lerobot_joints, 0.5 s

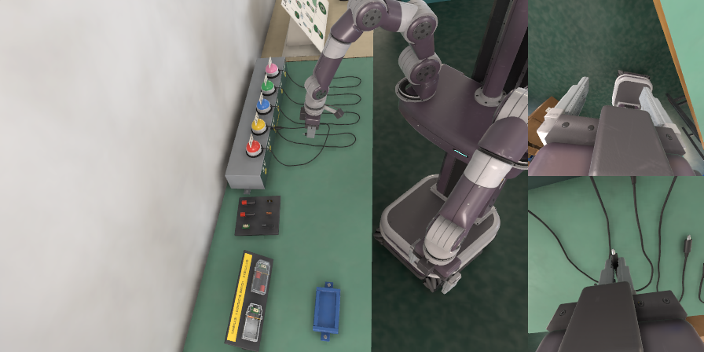R joints 26 11 38 103 -11 19 29, 386 -365 55, 12 -13 -98, -70 -71 1, 10. L joints 10 34 9 90 0 47 -10, 498 263 102, 0 0 -100, 0 -100 0, 94. Torso joints 639. Base. Camera 902 432 1097, -21 -58 -79, -80 56 -20
{"right_j1.pos": 26.3, "right_j2.pos": 10.9, "right_j3.pos": 37.8, "right_j4.pos": 102.8, "right_j5.pos": -11.3, "right_j6.pos": 18.9, "right_j7.pos": 28.9, "right_grip.pos": 11, "left_j1.pos": 9.6, "left_j2.pos": 34.0, "left_j3.pos": 9.0, "left_j4.pos": 90.2, "left_j5.pos": 0.0, "left_j6.pos": 46.7, "left_j7.pos": -9.6, "left_grip.pos": 100, "t1.pos": 639.2, "forward.pos": 0.0, "left.pos": 0.0, "turn_left.pos": 0.0}

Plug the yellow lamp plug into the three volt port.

{"right_j1.pos": 12.0, "right_j2.pos": 22.4, "right_j3.pos": 32.0, "right_j4.pos": 87.2, "right_j5.pos": -11.2, "right_j6.pos": 30.1, "right_j7.pos": 42.0, "right_grip.pos": 0, "left_j1.pos": 9.6, "left_j2.pos": 34.0, "left_j3.pos": 9.0, "left_j4.pos": 90.3, "left_j5.pos": 0.0, "left_j6.pos": 46.7, "left_j7.pos": -9.6, "left_grip.pos": 100, "t1.pos": 639.2, "forward.pos": 0.1, "left.pos": 0.1, "turn_left.pos": 0.0}
